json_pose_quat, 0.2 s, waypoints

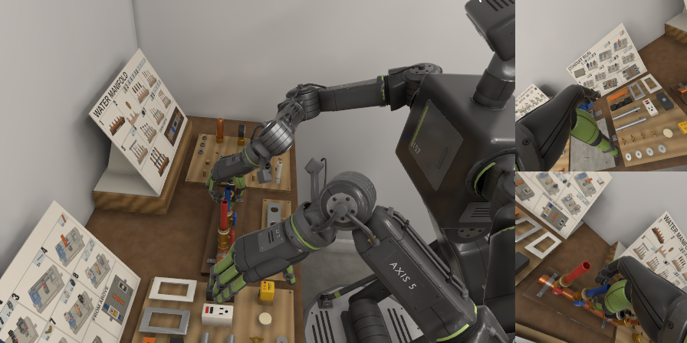R 556 -46 966, 0 -6 -100, 99 -13 1, 24, tips 15 27 124, 23 65 125, 7 66 125, -10 41 62, -22 40 55. L 519 299 1113, 0 0 -100, -100 0 0, 96, tips 15 12 123, 21 -106 124, 4 -106 125, -13 -107 122, -28 -104 102. Base. Camera 584 650 1635, -11 -76 -64, -99 8 8
{"right": {"position": [0.556, -0.046, 0.966], "rotation": [0.024, 0.753, 0.657, -0.020], "gripper": 0.024, "thumb": [0.015, 0.027, 0.124], "index": [0.023, 0.065, 0.125], "middle": [0.007, 0.066, 0.125], "ring": [-0.010, 0.041, 0.062], "little": [-0.022, 0.040, 0.055]}, "left": {"position": [0.519, 0.299, 1.113], "rotation": [0.001, 0.707, -0.707, -0.001], "gripper": 0.096, "thumb": [0.015, 0.012, 0.123], "index": [0.021, -0.106, 0.124], "middle": [0.004, -0.106, 0.125], "ring": [-0.013, -0.107, 0.122], "little": [-0.028, -0.104, 0.102]}, "base": [0.000, 0.000, 0.000]}

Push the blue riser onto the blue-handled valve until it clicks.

{"right": {"position": [0.556, -0.046, 0.976], "gripper": 0.023, "index": [0.023, 0.066, 0.125], "ring": [-0.010, 0.041, 0.064], "little": [-0.021, 0.039, 0.059]}, "left": {"position": [0.520, 0.299, 1.112], "rotation": [0.000, 0.707, -0.707, -0.001]}}
